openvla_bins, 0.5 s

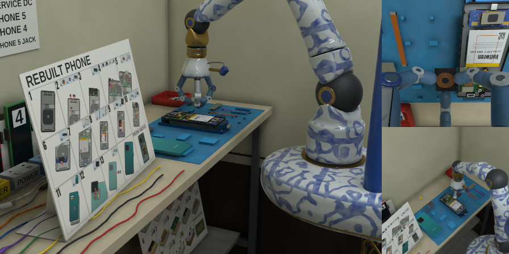R 15 -68 1602, -1 95 31, -83 17 -54, 30, tips 0 -24 132, 20 12 132, -19 11 132. Base. Camera 477, 0 -95 -31

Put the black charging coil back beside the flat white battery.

138 148 77 129 127 129 49 128 129 127 128 128 128 128 128 128 128 128 128
